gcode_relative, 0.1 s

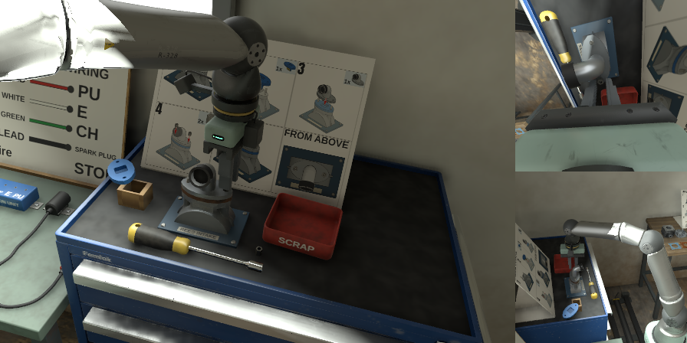R 462 -312 109, 0 0 -100, 99 -12 0, 17. Camera -94 -447 522, 81 13 -57, 23 -97 11

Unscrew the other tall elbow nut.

G91 G1 X-0.7 Y0.2 Z-0.1 A0.0 B-0.1 C-11.9 S17.0
